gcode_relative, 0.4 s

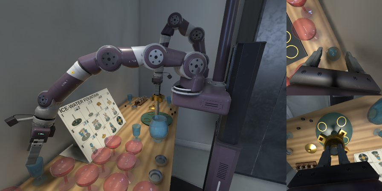R 321 -128 229, 0 0 -100, -14 99 0, 25. L 533 609 138, 18 39 -90, 92 -40 1, 74. Base. Camera -31 761 507, 45 -84 -30, -88 -48 1

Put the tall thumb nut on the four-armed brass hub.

T1 G91 G1 X0.0 Y0.0 Z0.0 A0.0 B0.0 C-45.1 S15.1
